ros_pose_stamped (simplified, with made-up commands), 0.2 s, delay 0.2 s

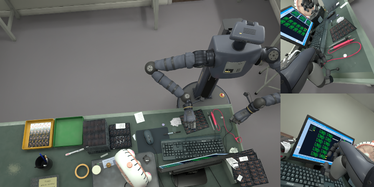R 471 -281 948, 68 20 -71, 73 -15 66, 10, tips 18 29 106, 18 64 108, 6 44 74, -10 40 66, -21 39 59. L 373 42 824, 5 -10 -99, -42 90 -11, 13, tips 17 -27 106, 17 -67 107, 6 -44 74, -10 -40 66, -22 -39 60. Base. Camera 954 -620 2531, -44 0 -90, 5 100 -3
right_pose: {position: {x: 0.4706, y: -0.2808, z: 0.9481}, orientation: {x: 0.676, y: 0.630, z: 0.341, w: 0.172}}
right_gripper: {position: 0.0095}
right_thumb: {thumb_x: 0.0175, thumb_y: 0.0295, thumb_z: 0.1065}
right_index: {index_x: 0.0177, index_y: 0.0645, index_z: 0.1078}
right_middle: {middle_x: 0.0061, middle_y: 0.0436, middle_z: 0.0741}
right_ring: {ring_x: -0.0100, ring_y: 0.0404, ring_z: 0.0660}
right_little: {little_x: -0.0214, little_y: 0.0392, little_z: 0.0593}
left_pose: {position: {x: 0.3729, y: 0.0422, z: 0.8238}, orientation: {x: -0.216, y: 0.975, z: -0.052, w: 0.014}}
left_gripper: {position: 0.0126}
left_thumb: {thumb_x: 0.0168, thumb_y: -0.0275, thumb_z: 0.1061}
left_index: {index_x: 0.0173, index_y: -0.0668, index_z: 0.1075}
left_middle: {middle_x: 0.0062, middle_y: -0.0435, middle_z: 0.0744}
left_ring: {ring_x: -0.0098, ring_y: -0.0402, ring_z: 0.0665}
left_little: {little_x: -0.0216, little_y: -0.0393, little_z: 0.0598}
base: {forward: 0.0000, left: 0.0000, turn_left: 0.000}

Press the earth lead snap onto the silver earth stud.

right_gripper: {position: 0.0098}
right_thumb: {thumb_x: 0.0171, thumb_y: 0.0290, thumb_z: 0.1061}
right_index: {index_x: 0.0174, index_y: 0.0637, index_z: 0.1077}
right_middle: {middle_x: 0.0057, middle_y: 0.0436, middle_z: 0.0743}
right_ring: {ring_x: -0.0100, ring_y: 0.0406, ring_z: 0.0659}
right_little: {little_x: -0.0217, little_y: 0.0391, little_z: 0.0594}
left_pose: {position: {x: 0.3716, y: 0.0369, z: 0.7822}, orientation: {x: -0.216, y: 0.976, z: -0.011, w: 0.005}}
left_gripper: {position: 0.0124}
left_thumb: {thumb_x: 0.0168, thumb_y: -0.0282, thumb_z: 0.1059}
left_index: {index_x: 0.0168, index_y: -0.0668, index_z: 0.1074}
left_middle: {middle_x: 0.0061, middle_y: -0.0435, middle_z: 0.0747}
left_ring: {ring_x: -0.0100, ring_y: -0.0401, ring_z: 0.0662}
left_little: {little_x: -0.0211, little_y: -0.0393, little_z: 0.0595}
